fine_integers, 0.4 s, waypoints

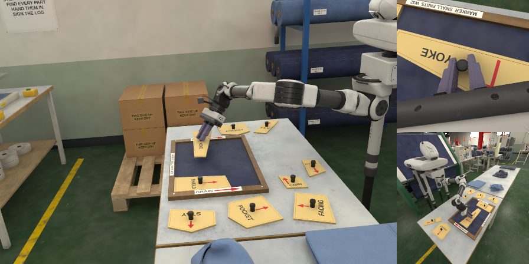R 868 -143 80, 56 29 -77, 46 -89 0, 17. Base. Camera 899 1260 647, -1 -93 -36, -100 4 -7
86843,-14266,7962,-27351,-6688,-9740,1668,0,0,0

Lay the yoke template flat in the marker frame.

94099,-13830,5696,-27304,-6709,-9847,0,9,-3,0
